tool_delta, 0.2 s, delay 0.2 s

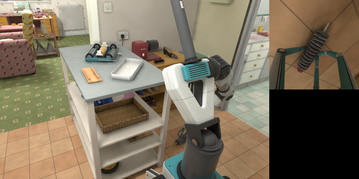R 462 1216 1277, -15 97 17, -64 -23 73, 35, tips 0 -38 199, 5 16 194, -6 16 194. Base. Camera 1245, 1 49 87, 100 -2 0

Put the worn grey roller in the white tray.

R501502489500500500485t500536490i484478490m516478490 B500500500
